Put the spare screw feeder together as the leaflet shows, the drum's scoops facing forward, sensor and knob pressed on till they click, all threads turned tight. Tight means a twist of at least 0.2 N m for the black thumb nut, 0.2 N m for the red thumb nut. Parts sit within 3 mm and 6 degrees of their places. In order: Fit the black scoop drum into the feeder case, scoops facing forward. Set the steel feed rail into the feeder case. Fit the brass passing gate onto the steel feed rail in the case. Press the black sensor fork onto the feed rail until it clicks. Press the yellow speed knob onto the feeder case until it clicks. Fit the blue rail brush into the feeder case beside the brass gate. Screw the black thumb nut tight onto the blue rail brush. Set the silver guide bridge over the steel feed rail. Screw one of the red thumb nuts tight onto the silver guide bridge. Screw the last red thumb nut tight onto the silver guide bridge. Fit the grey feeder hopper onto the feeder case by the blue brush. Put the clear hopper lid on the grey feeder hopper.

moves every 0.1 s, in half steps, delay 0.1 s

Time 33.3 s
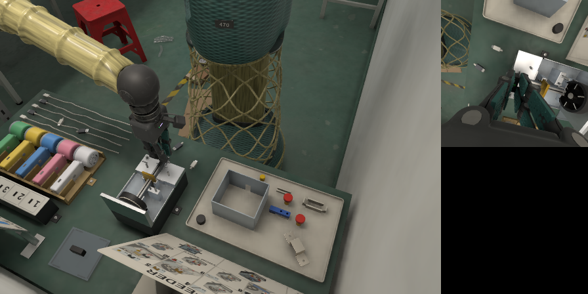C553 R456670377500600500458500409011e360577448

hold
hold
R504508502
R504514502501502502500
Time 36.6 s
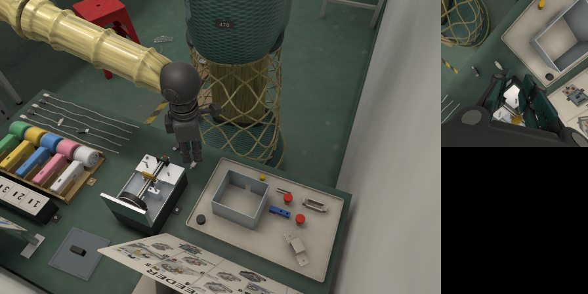C553 R484667375499600501522501403029e380576430

R619520489499418498500e599556417
R619526489499420498500e600558423
R616528491499422498500e600560430
R606528491499430498500e592560440
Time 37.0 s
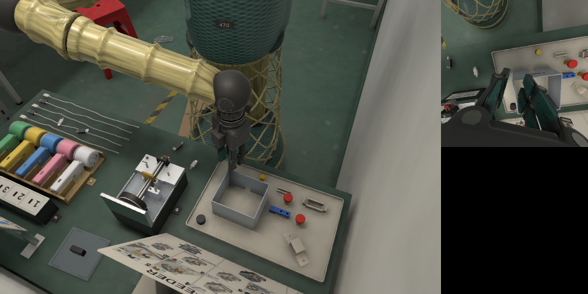C553 R509672372500600501574501433029e400582416

R588528493497440499500e578560451
R561522494497458499500e556550466
R535516499499476498500
R514508500499490498500
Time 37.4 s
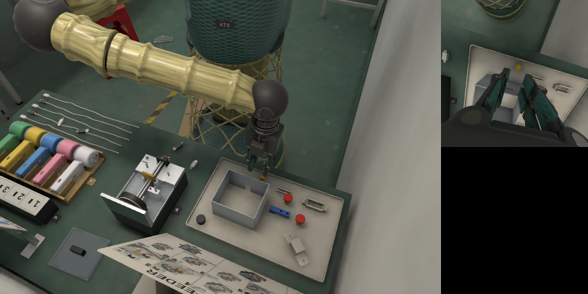C553 R523677371500600500592500461029e413587410

hold
hold
R501500502500500500500
hold
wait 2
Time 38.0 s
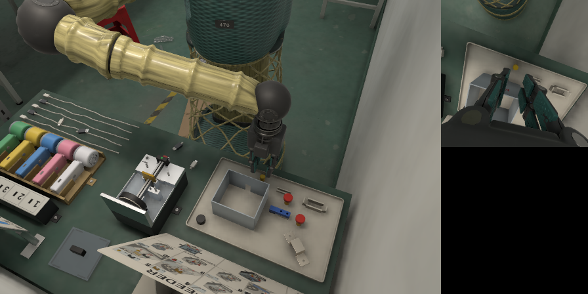C553 R524677371500600500593500462029e413587409

hold
R501512502
R501528502
R501550502
R502564503
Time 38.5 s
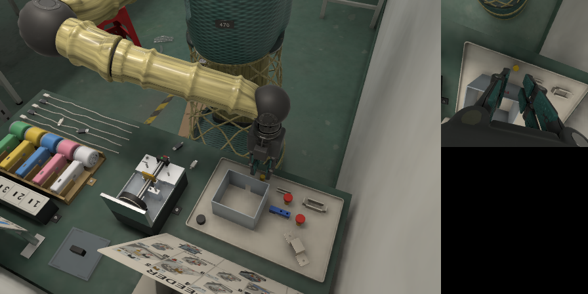C553 R524683370500600500593500462029e413590409

R502564503
R501552502
R501538502
R499524503
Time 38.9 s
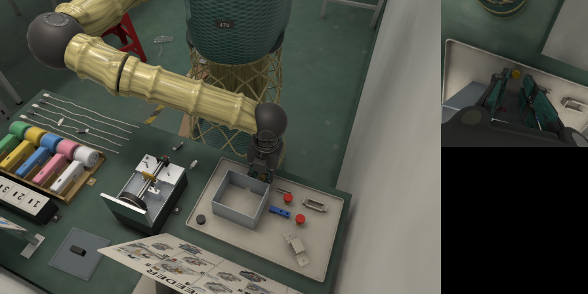C553 R524695370500600500592500462029e415596407

R502512503
hold
R502500503
R502500503500500500479
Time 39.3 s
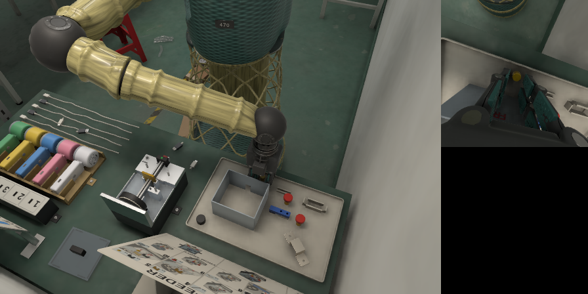C553 R524696370500600500592500462029e415597407

hold
hold
hold
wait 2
R499488506498502501500
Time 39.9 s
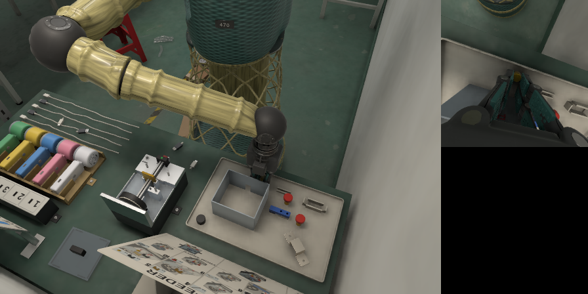C553 R524696371500600500592500462015e415597407

R493474512498506501500
R477460531500522500500
R456454553500540500500
R432450571500556500500e424488533
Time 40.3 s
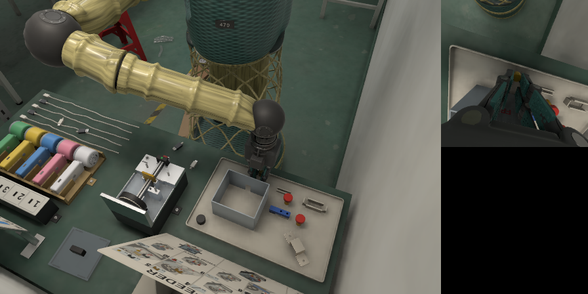C553 R520690375500600499587500451015e408591410

R414450580502570499500
R402452576503580501500
R393452567503586501500
R386454553503588501500
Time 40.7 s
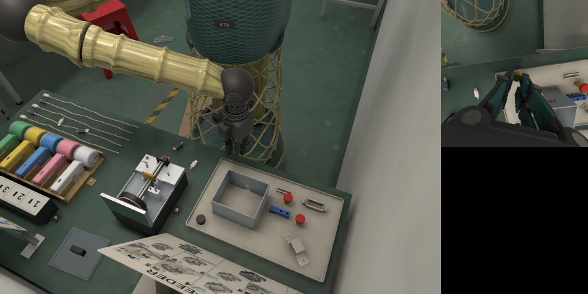C553 R501679390501600499551499414015e387581423

R379456538503592501500
R373462521503592501500e403502582
R370468501501592502500e410510582
R368474484501592502500e423514576
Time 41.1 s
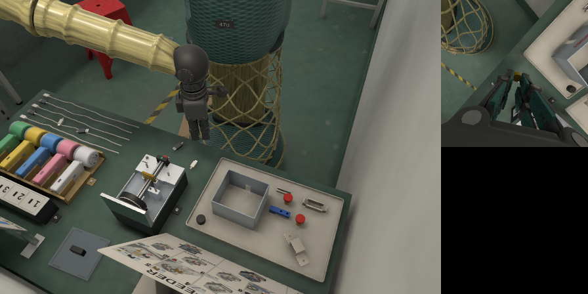C553 R475670396501600499486499401015e364576444

R372482471501588502500e439518564
R384496461501578502500
R399512458501566502500
R432522468501544502500
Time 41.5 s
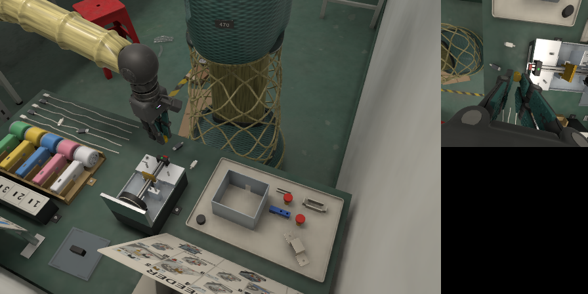C553 R449667389501600500432501427015e350578460

R463528484499522503500
R487526494499510503500
R497518499
R501510502
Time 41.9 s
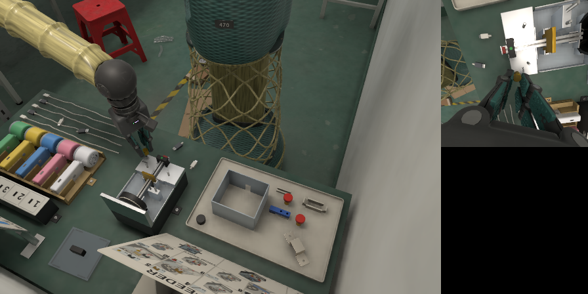C553 R442672385500600500421500439015e349580461

hold
hold
hold
R503506501
R503512501
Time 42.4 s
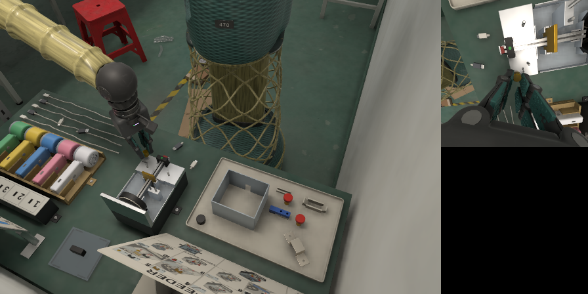C553 R442673385500600500421500439015e349580460

R501516502
R501514502
R501516502
R501516502
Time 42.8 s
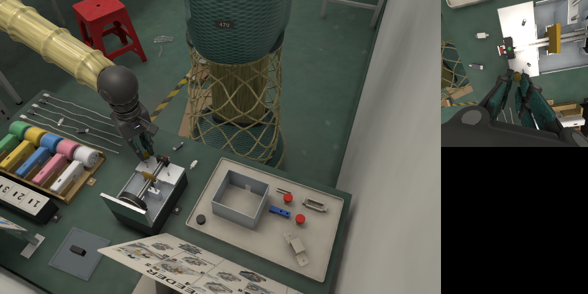C553 R442676385500600500421500439015e349581459

R501514502
R501516502
R501512502501500502500
R501504502
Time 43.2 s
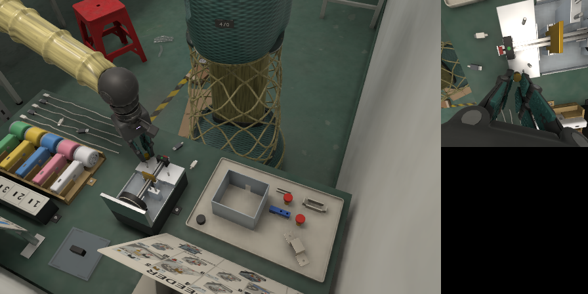C553 R442677385500600499421500439015e349582460

R501498502
R501492502
hold
hold
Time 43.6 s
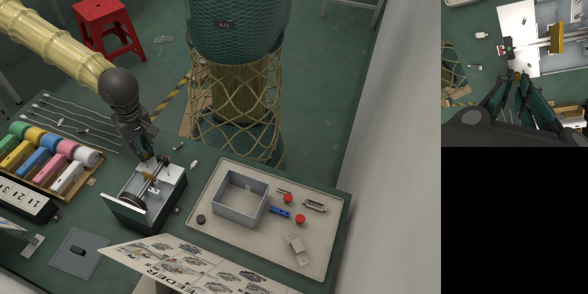C553 R442677385500600501421500439015e350581459

R503492501498500501510
R503492501498500501508
hold
hold
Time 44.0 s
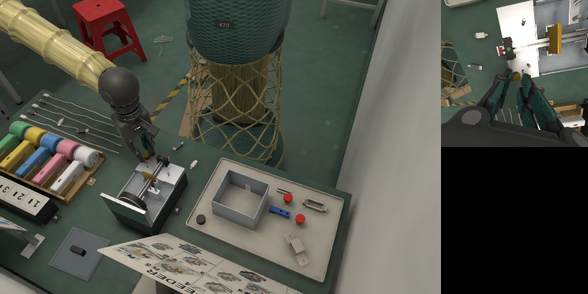C553 R442675385499600500421499439023e350580459

hold
hold
hold
R502486503e515518471
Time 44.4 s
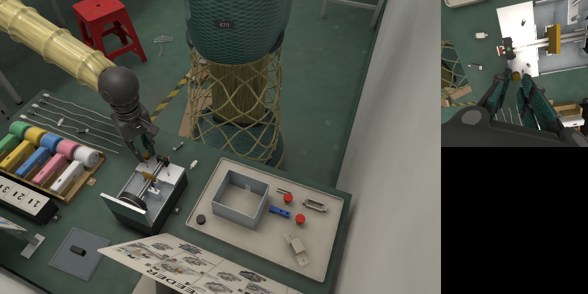C553 R442676385499600500421499439023e350581459

R507470500
R530458490500496500500
R556456480500492500496
R587462465500488500500
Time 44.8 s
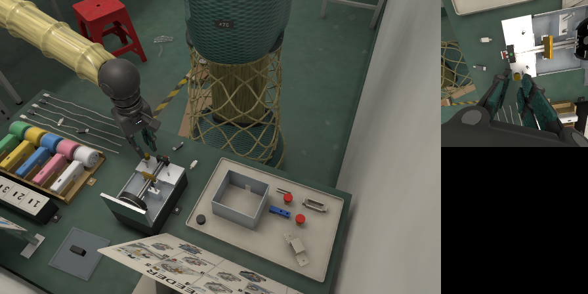C553 R448668383500600500423500436020e353577456

R606474457500484500500
R613486453500484500500e601508387
R615492454500484500500e603520390
R615500454500482500500
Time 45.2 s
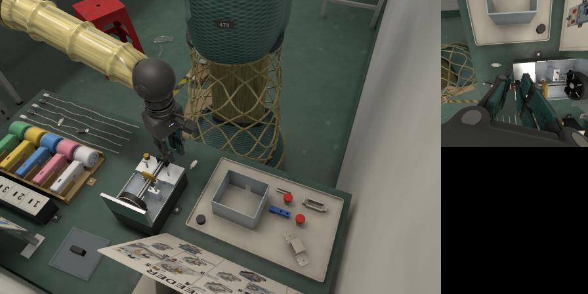C553 R471664373499600500431500428019e371573438

R615504454499482498500
R615508454499484498500
R615510454499484498500
R615514454499484498500
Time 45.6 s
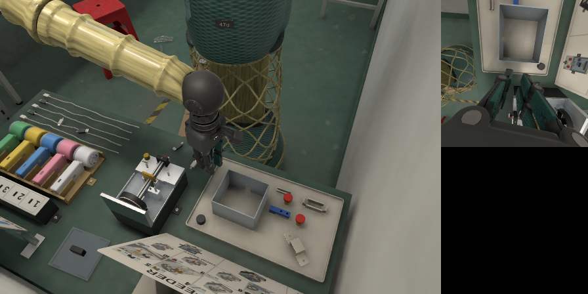C553 R495665363499600501440500420019e393573422

R613518453497484499500e614556426
R613522453497484499500e613566431
R609526455499484498500e614570437
R603534457499484498500e613570446
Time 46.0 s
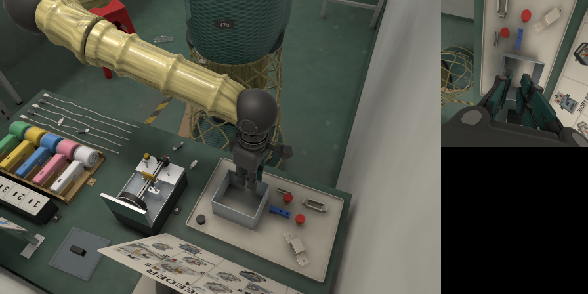C553 R519669352499600501451501413019e416579410

R592538462497486499500
R563538476497490499500
R533532488
R509518496
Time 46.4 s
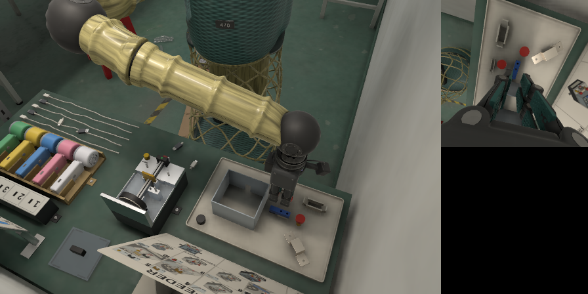C553 R534677346499600501457500410019e431586405

R502506499
hold
hold
R499520503
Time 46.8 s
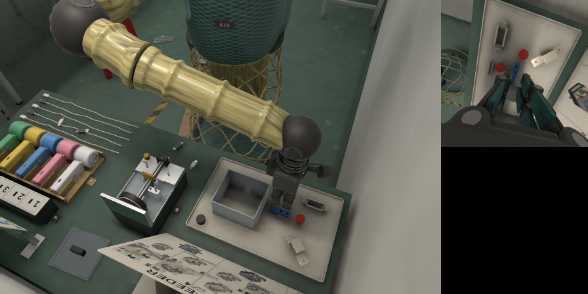C553 R534677346500600500457500410019e431586405

R499544503
R501566502
R502572503
R502558503
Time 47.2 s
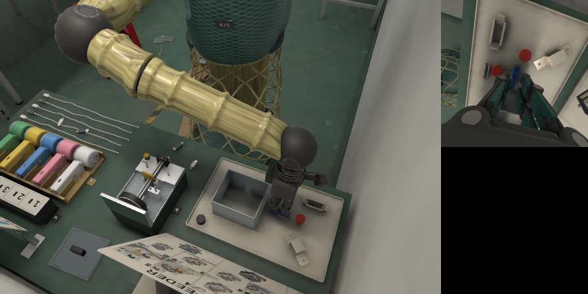C553 R534688346500600500457500410019e432590404

R499538503
R499518503
hold
hold
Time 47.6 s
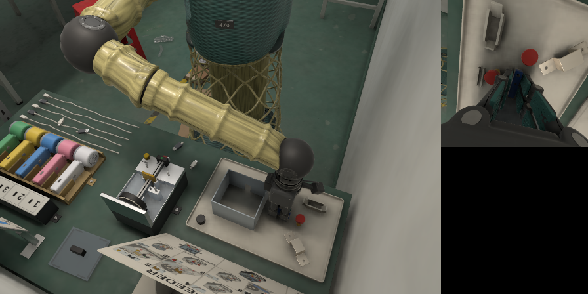C553 R534695346500600500457500410019e433595403

R501498502500500500488
hold
hold
hold
hold
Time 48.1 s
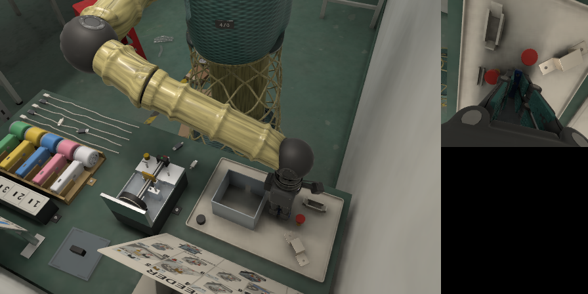C553 R534695346500600500457500410014e433595403

hold
R501488502
R501472502
R501448502
R499430503
R486418504
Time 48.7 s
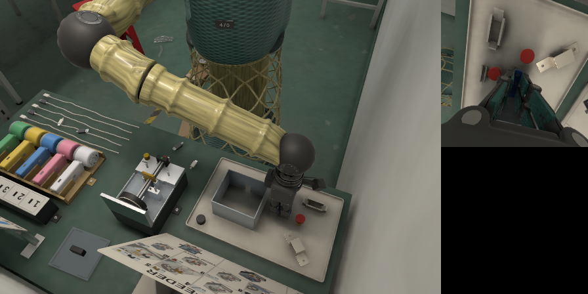C553 R534687346500600500457500410014e431590404

R468412506
R437418510
R408430512500500500500
R389444513
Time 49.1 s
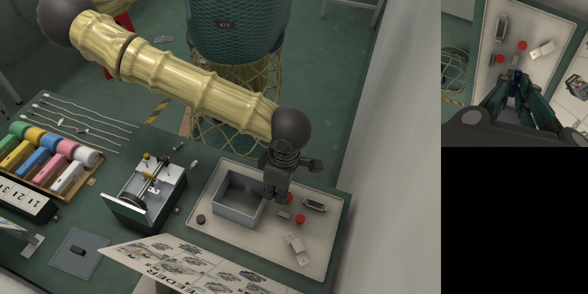C553 R524669347500600499457499410014e418579410

R380456514
R377468513
R377476516
R374482515e419528534
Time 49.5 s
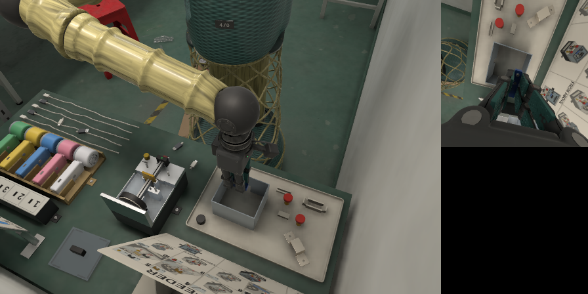C553 R499660350501600499457500409014e396575420

R373488514e422536534
R371498515
R372504516
R379512516
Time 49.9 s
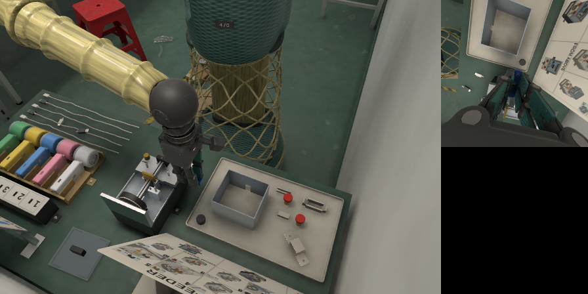C553 R471658352501600499457500409014e375576434

R392520513
R424528509
R458530506
R486526504
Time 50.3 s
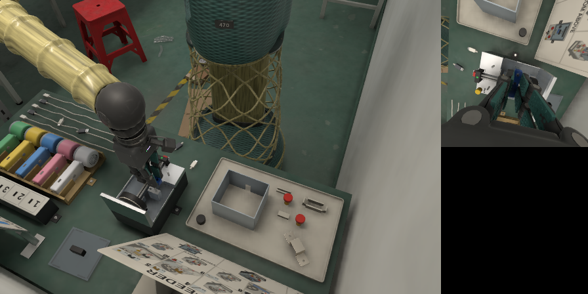C553 R451662354501600500457500410014e365580442

R499516503
R504508502
hold
hold
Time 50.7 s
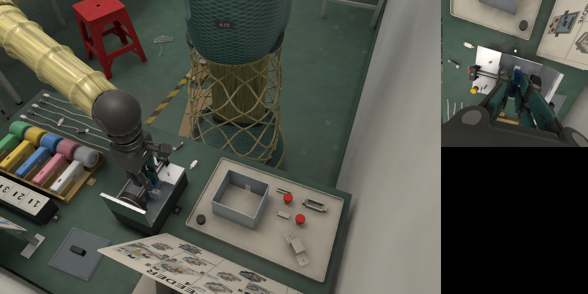C553 R450665354500600500457500410014e364580442

hold
R501506502
R501512502501500502500
R501516502
R501518502
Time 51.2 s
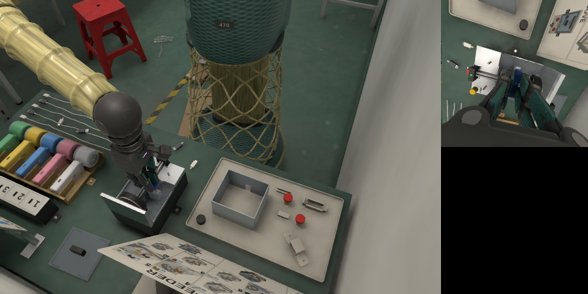C553 R450667354500600500457500410014e365581441

R501518502
R501516502
R501514502e520538468
R502510503
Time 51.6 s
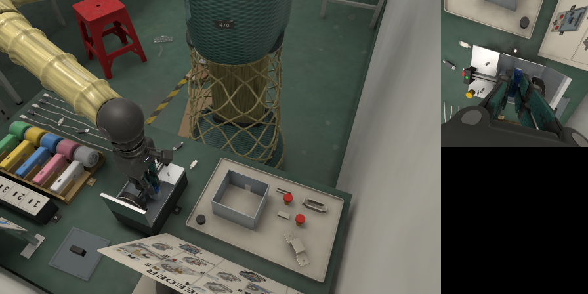C553 R450671354500600500457500410014e365583440

R502506503
R501502502
hold
hold
hold
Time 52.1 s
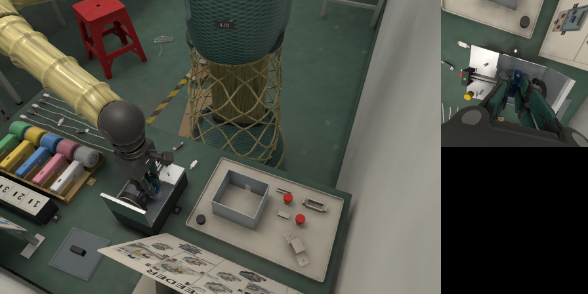C553 R450672354500600500457500410014e365584440

hold
R501502502
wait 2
R501502502500500500510
R501502502500500500507
hold
R501500502
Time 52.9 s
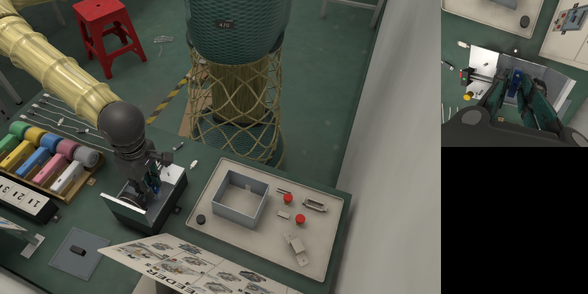C553 R450672354500600500457500410021e365584440

hold
hold
R501482502
R501464502
R507450500500494500500
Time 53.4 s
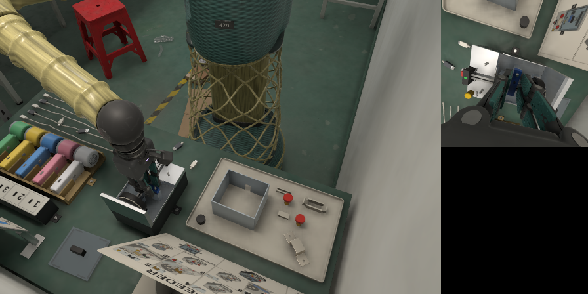C553 R450668354500600500457500410021e365582441

R519448497500486500514
R545464485500464500500
R570488476500442500500
R594518468501424502500
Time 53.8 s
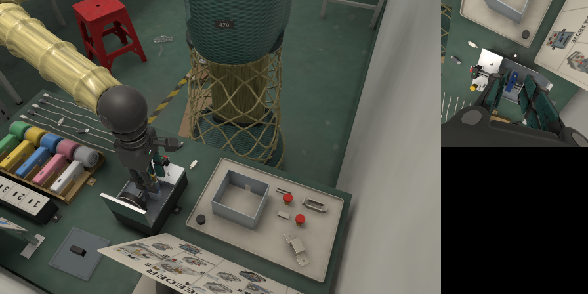C553 R459661351500600500482500402035e371580436

R605538463500414500500
R598556467500420500500e592574411
R576566474497436499500
R548560486497458499500
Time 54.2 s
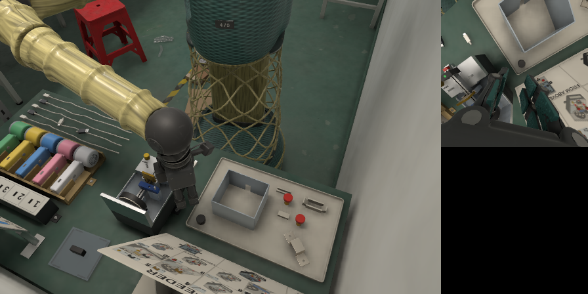C553 R478671344500600501538501408035e386587423

R523546495497480499500
R509524499
hold
R501500502500500500500
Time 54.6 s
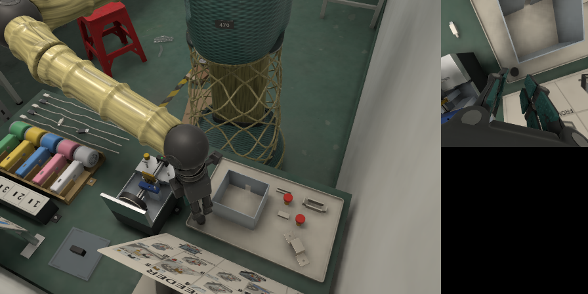C553 R481678343500600500546500411035e388591420

hold
hold
R501520502
R501542502
R501564502
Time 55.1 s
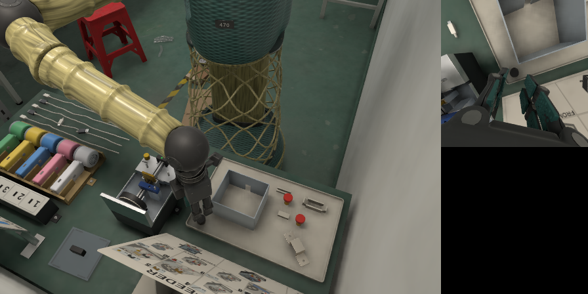C553 R481682343500600500546500411035e389593419

R501574502
R501562504
R502536503
R502516503
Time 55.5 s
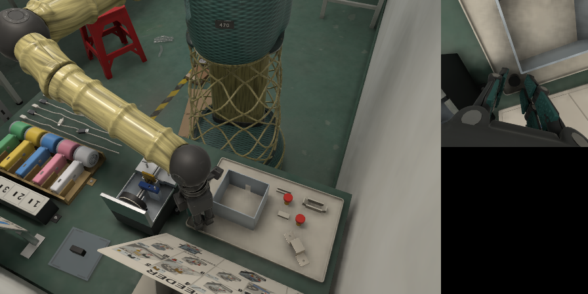C553 R481694343500600500546500411035e390599418

hold
hold
R501500502500500500477
hold
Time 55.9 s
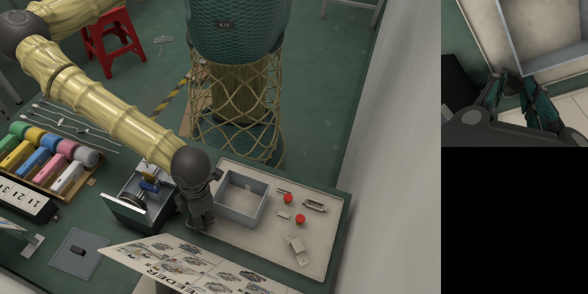C553 R481695343500600500546500411031e390599418

hold
hold
hold
hold
R501484502
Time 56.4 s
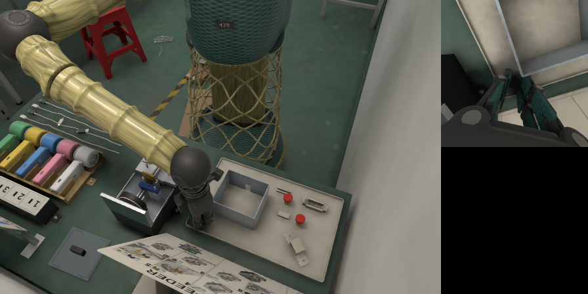C553 R481695343500600500546500411022e390599418

R499462503500496500500
R490430507500480500500
R480410510500460500500
R465400513500436500500e485494510
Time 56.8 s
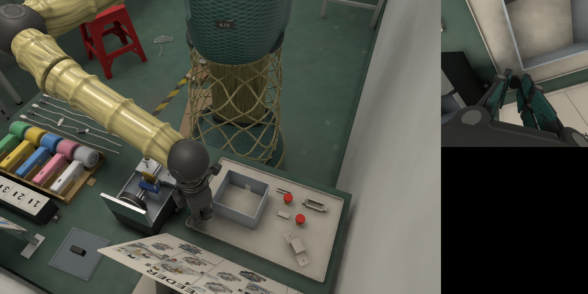C553 R480684343500600500555500417022e386592421

R455408519501416502500
R448422519501404502500
R448438522501400502500
R449452521501402502500
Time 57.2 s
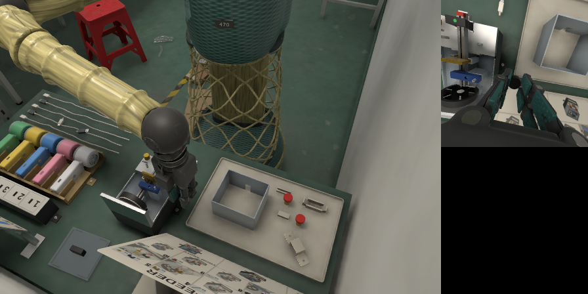C553 R470666347500600499594500466022e376587429

R449464521501402502500e480524510
R450478518501406502500e484534505
R454494518501412502500e488540500
R467508515501432502500
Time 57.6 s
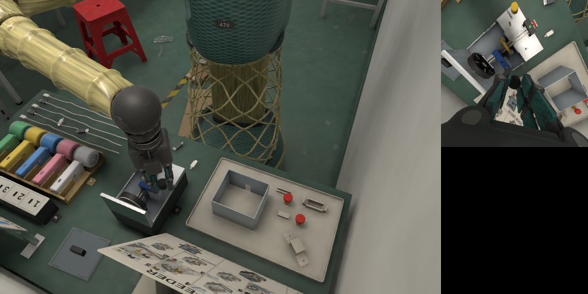C553 R459659351500600499593500536022e367589436

R480522510501460502500
R493524504500482500500
R499520503
R501512502
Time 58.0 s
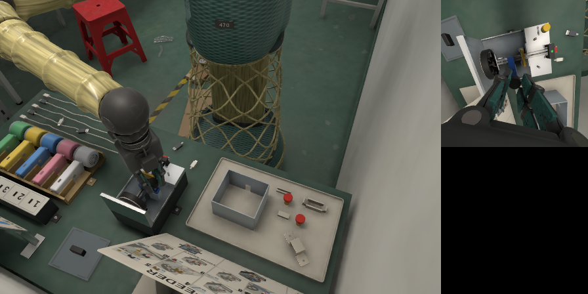C553 R455663352500600500580500560022e365592438

hold
hold
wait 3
R504498502
hold
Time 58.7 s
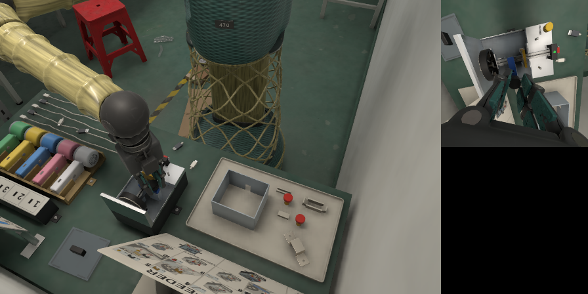C553 R455664352500600500581500559022e365592438

hold
hold
R501506502
R502512503
R502514503
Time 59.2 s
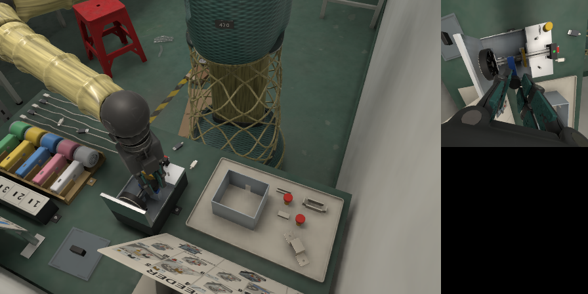C553 R455664352500600500581500559022e365592438

R501514502
hold
hold
R501502502500542500500
